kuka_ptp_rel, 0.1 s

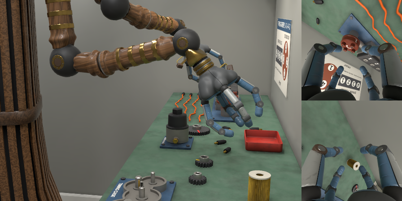R joints 35 -1 -5 107 0 -67 64, 619 -550 188, 53 -31 -79, -15 -95 27, 79, tips 0 -50 179, 49 0 179, 0 49 179, -49 0 179. L joints -61 55 109 99 -18 -59 -80, 761 210 203, 61 -3 -79, -74 33 -58, 89, tips 0 55 179, 55 0 179, 0 -54 179, -55 0 179. Torso joints 663. Base. Camera 174 -1655 500, 15 97 -21, 99 -16 0

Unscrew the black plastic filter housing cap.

R: PTP_REL {A1 -0.03, A2 0.05, A3 -0.03, A4 0.05, A5 -0.06, A6 -0.12, A7 0.06}
R: GRIP(79.6)
L: PTP_REL {A1 -3.81, A2 -2.48, A3 -0.67, A4 1.52, A5 0.90, A6 -1.38, A7 -3.85}
L: GRIP(89.9)
SET_torso({t1 -0.9})
